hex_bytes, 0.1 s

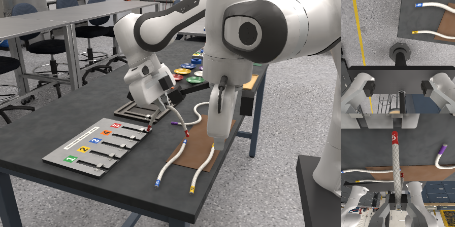R -19 390 902, 43 88 -19, 42 0 91, 8. L 102 291 550, 0 100 0, 25 0 97, 80. Camera 511, 0 42 91, 100 0 0

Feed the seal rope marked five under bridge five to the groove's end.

800800800800800800FF9800800800800800800000
